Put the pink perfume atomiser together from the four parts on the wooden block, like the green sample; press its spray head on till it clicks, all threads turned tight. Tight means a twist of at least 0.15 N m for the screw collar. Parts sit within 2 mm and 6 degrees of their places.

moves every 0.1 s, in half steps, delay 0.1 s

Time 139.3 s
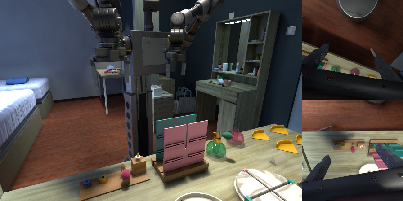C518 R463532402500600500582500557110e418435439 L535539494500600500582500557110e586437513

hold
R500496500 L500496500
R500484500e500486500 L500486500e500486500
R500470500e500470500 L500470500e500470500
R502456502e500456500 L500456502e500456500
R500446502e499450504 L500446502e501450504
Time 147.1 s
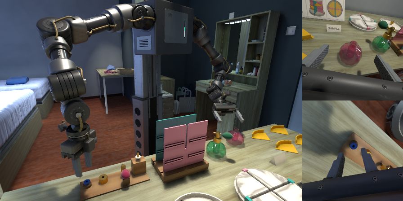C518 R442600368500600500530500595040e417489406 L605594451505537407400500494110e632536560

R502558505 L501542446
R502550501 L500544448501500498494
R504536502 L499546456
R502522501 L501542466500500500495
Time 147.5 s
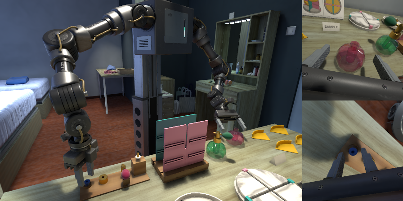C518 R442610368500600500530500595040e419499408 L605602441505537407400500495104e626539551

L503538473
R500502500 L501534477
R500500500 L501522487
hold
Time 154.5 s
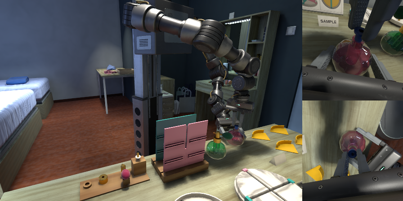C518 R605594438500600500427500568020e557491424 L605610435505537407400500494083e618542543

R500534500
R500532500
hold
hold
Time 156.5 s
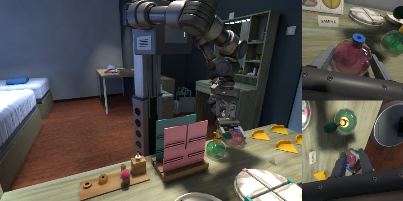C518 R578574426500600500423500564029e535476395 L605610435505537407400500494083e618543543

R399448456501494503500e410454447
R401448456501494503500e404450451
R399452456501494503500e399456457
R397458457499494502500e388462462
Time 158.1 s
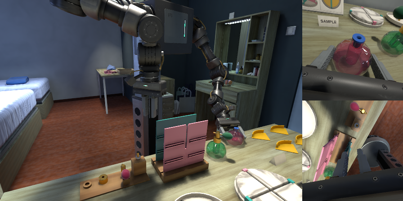C518 R496562390500600500414500550023e444464384 L605610435505537407400500494083e619542543

R463608485498496499500
R471602486
R480584491
R489562495
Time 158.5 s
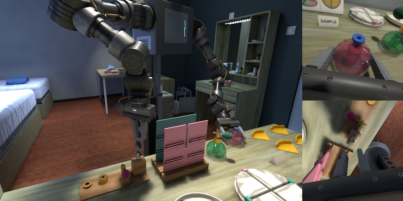C518 R488582386500600500413500549023e442472385 L605610435505537407400500494083e619542543

R496532498
R500512500500500500500
hold
hold
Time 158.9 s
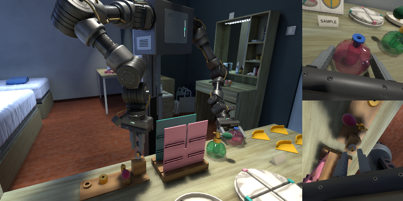C518 R486591386500600500413500549023e444476385 L605610435505537407400500494083e619542543

R500498500
R500508500
R499528497
R499538497
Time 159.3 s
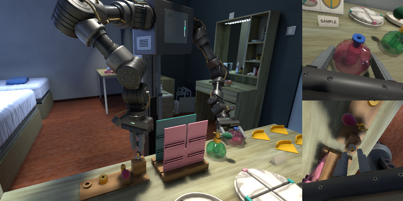C518 R486593386500600500413500549023e445478384 L605610435505537407400500494083e619542543

R501532498
R501520498
hold
R500502500
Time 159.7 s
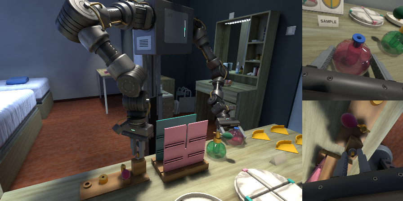C518 R486598385500600500413500549023e447480384 L605610435505537407400500494083e619542543

hold
R500500500500500500477
hold
hold
hold
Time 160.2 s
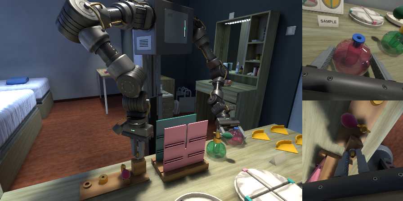C518 R486598385500600500413500549007e447480384 L605610435505537407400500494083e619542543

hold
hold
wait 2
R500478500
R500452500
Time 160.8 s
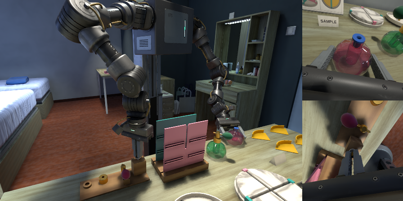C518 R486597385500600500413500549006e446480384 L605610435505537407400500494083e619542543

R500424500
R499412502
R504402502
R509402504500498500500
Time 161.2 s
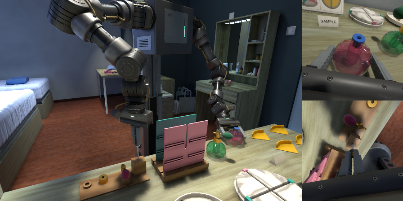C518 R486583386500600500413500549006e440474386 L605610435505537407400500494083e619542543

R521394507500494500500e483456504
R531390513502488501500
R539386516501484503500
R544388519501482503500
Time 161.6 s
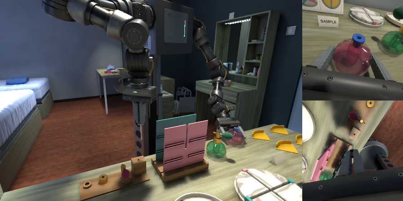C518 R491561387501600500410501544006e436466387 L605610435505537407400500494083e618542542

R555396523499482502500e545454480
R566412528502482501500e563438474
R575442534502476501500e588436472
R582468537502468501500e603450472
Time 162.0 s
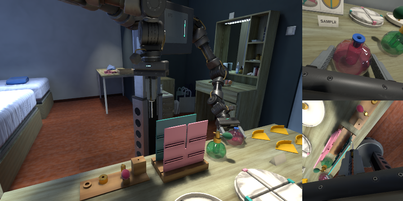C518 R504541393500600499405500530006e448453382 L605610435505537407400500494083e619543543

R593490541500462500500e620468472
R602498545500460500500
R610500548500460500500
R614500550500460500500
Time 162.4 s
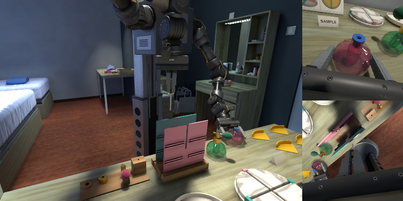C518 R523540402500600499400500503006e474448378 L605610435505537407400500494083e619542543

R612504549501458498500
R610510548499458497500e631496514
R608520548499460497500
R608530548498462499500
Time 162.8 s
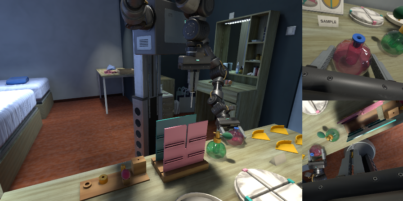C518 R546542411500600499403500475006e501448380 L605610435505537407400500494083e618542542

R604540546500462500500
R604546546501462498500
R602552545501462498500e606534547
R601552544499464497500
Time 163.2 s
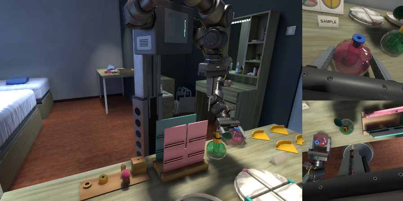C518 R564549420500600499412500453006e519453385 L605610435505537407400500494083e618542542

R601552543499464497500
R601552543499464497500e584550557
R601554543498462499500
R599554544498462499500
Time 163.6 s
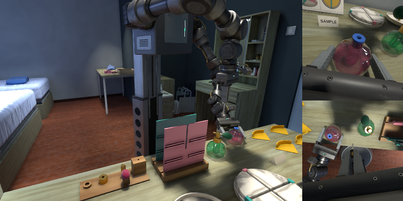C518 R585560429501600499426500432006e538460396 L605610435505537407400500494083e619542542

R595552542499462497500
R589552537499466497500
R562552524499478497500
R532548511501490498500
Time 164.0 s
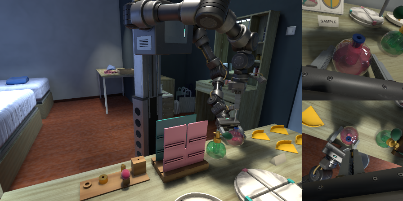C518 R604572438502600499446500416006e556471415 L605610435505537407400500494083e619542542

R509530499
R502512496500500500500
hold
hold
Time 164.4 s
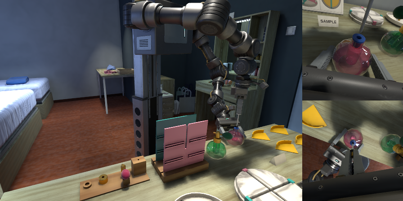C518 R605576438502600499447500415006e557474417 L605610435505537407400500494083e619542543

R500510500498500499500
R498520499
R497528501
R498532499
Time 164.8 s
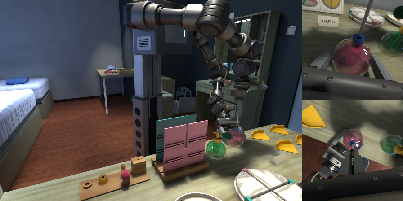C518 R605579438502600498447500415006e557477418 L605610435505537407400500494083e619542543

R500544500
R500556500
R500558500
R500552500
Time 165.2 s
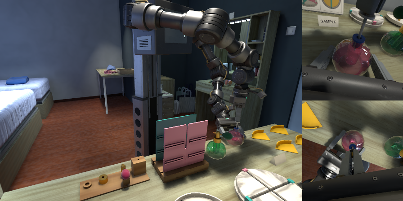C518 R605588438502600498447500415006e557482420 L605610435505537407400500494083e619542543

R500538500
R498524499
R500512500
hold
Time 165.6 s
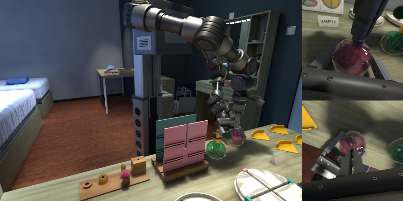C518 R605595438502600498447500415006e557488423 L605610435505537407400500494083e619542543

hold
R500500500
hold
hold
hold
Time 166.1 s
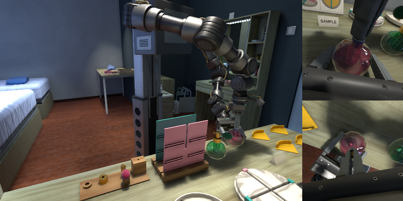C518 R605595438502600498447500415006e557488423 L605610435505537407400500494083e619542543

R500500500500500500514
hold
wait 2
R500498500
R500478500
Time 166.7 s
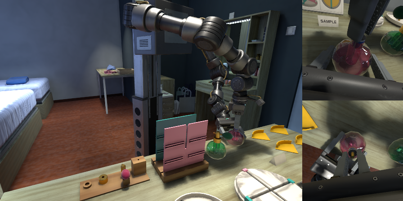C518 R605595438502600498447500415020e557488423 L605610435505537407400500494083e619542543

R496452498500500500504
R477432488
R449430476500498500509
R425432466500496500500
